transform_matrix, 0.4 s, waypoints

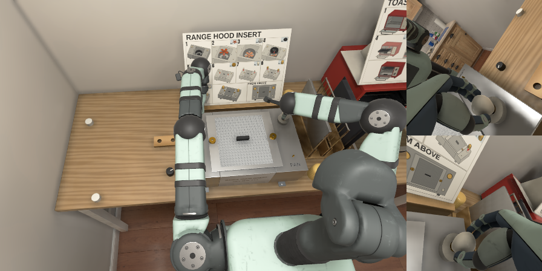R 550 -189 173, 0 0 -100, 71 -71 0, 34, tips 15 14 105, 21 59 105, 5 60 105, -9 36 47. L 550 185 175, 0 0 -100, 98 -18 0, 32, tips 12 -19 104, 20 -64 106, 4 -64 106, -9 -36 47. Base. Camera 28 199 975, 48 -5 -87, -7 -100 1
right matrix: 0.707 0.708 0.000 0.550 0.708 -0.707 0.001 -0.189 0.001 -0.001 -1.000 0.173; gripper: 0.034; thumb: 0.015 0.014 0.105; index: 0.021 0.059 0.105; middle: 0.005 0.060 0.105; ring: -0.009 0.036 0.047
left matrix: 0.177 0.984 -0.004 0.550 0.984 -0.177 0.004 0.185 0.003 -0.004 -1.000 0.175; gripper: 0.032; thumb: 0.012 -0.019 0.104; index: 0.020 -0.064 0.106; middle: 0.004 -0.064 0.106; ring: -0.009 -0.036 0.047
base: 0.000 0.000 0.000

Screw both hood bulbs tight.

right matrix: 0.216 0.976 -0.003 0.551 0.976 -0.216 -0.001 -0.188 -0.002 -0.003 -1.000 0.172; gripper: 0.047; thumb: 0.013 0.009 0.104; index: 0.020 0.069 0.105; middle: 0.005 0.068 0.105; ring: -0.008 0.034 0.054
left matrix: -0.376 0.927 0.003 0.549 0.927 0.376 0.003 0.185 0.002 0.004 -1.000 0.175; gripper: 0.047; thumb: 0.013 -0.010 0.104; index: 0.020 -0.070 0.106; middle: 0.005 -0.070 0.105; ring: -0.009 -0.034 0.053
base: 0.000 0.000 0.001
